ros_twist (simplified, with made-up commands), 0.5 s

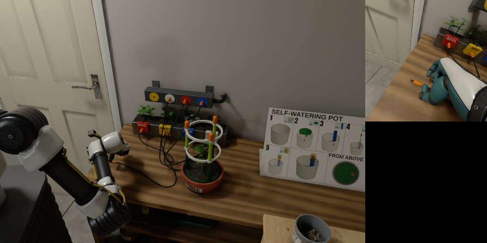R 397 -320 41, 15 31 -94, 91 -41 0, 12, tips 17 28 107, 17 66 108, 6 43 74, -10 40 66, -21 39 59. Base. Camera -556 -493 823, 83 -13 -54, -15 -99 0

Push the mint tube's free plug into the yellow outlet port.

twist: {linear: {x: 0.000, y: 0.000, z: -0.029}, angular: {x: 0.00, y: 0.00, z: 0.00}}
gripper: {position: 0.012}
thumb: {thumb_x: 0.000, thumb_y: 0.000, thumb_z: 0.000}
index: {index_x: 0.000, index_y: 0.000, index_z: 0.000}
middle: {middle_x: 0.000, middle_y: 0.000, middle_z: 0.000}
ring: {ring_x: 0.000, ring_y: 0.000, ring_z: 0.000}
little: {little_x: 0.000, little_y: 0.000, little_z: 0.000}
cmd_vel: {linear: {x: 0.000, y: 0.000}, angular: {z: 0.000}}
